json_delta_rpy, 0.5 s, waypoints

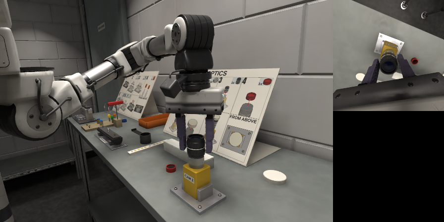R 520 -256 122, 1 0 -100, -55 83 0, 46. Base. Camera 249 -555 289, 55 81 -22, 82 -57 -6

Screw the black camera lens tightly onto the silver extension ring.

{"arm": {"position": {"x": 0.1, "y": 0.1, "z": 0.0}, "rotation": {"roll": 0.0, "pitch": 0.1, "yaw": 0.0}, "grip": 0.27}, "base": {"forward": -0.1, "left": 0.1, "turn_left": 0.0}}
